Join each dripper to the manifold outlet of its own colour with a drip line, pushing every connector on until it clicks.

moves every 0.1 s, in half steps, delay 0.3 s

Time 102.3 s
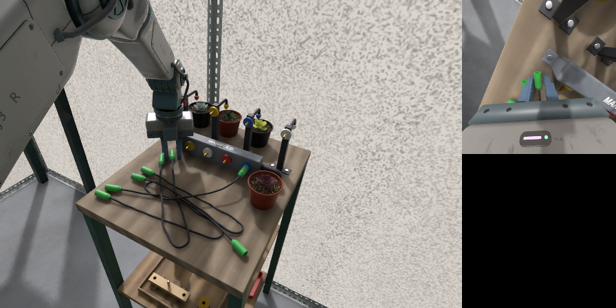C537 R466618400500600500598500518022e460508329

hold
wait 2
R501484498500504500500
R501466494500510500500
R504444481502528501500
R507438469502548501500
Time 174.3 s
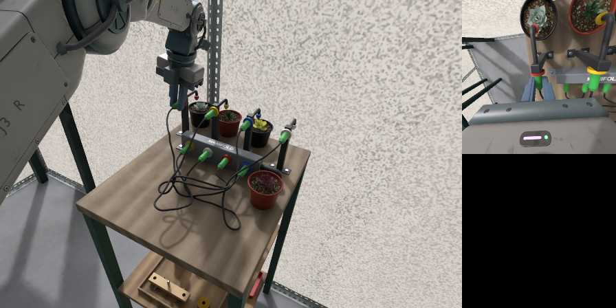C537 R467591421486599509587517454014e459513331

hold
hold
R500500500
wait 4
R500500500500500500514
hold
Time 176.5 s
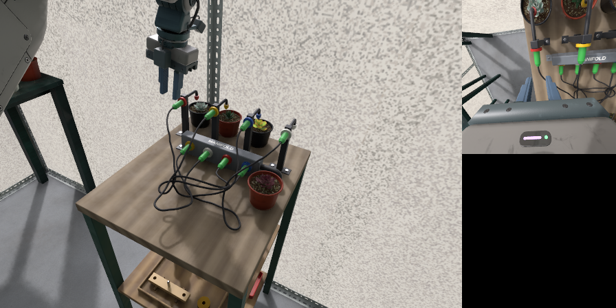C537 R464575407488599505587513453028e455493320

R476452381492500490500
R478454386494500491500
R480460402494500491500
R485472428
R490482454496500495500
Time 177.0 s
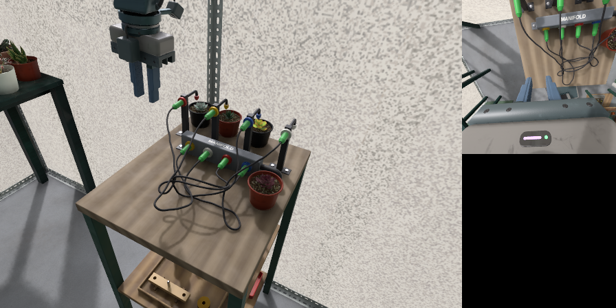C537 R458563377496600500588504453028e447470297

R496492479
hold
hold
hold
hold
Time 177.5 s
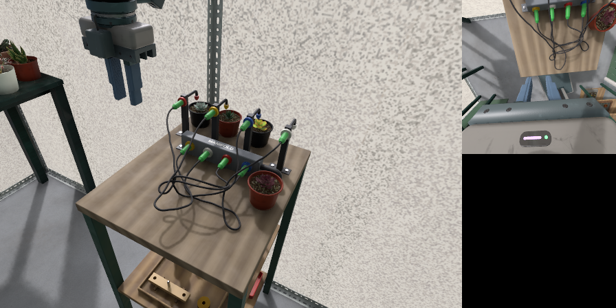C537 R456559366499600498588500453028e445465287

hold
hold
hold
hold
hold
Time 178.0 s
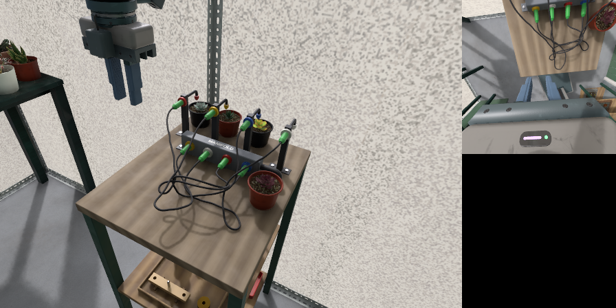C537 R456559366499600498588500453028e445465287

hold
hold
hold
hold
hold
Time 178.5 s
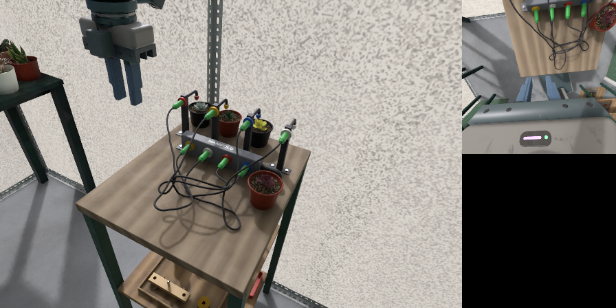C537 R456559366499600498588500453028e445465287

done
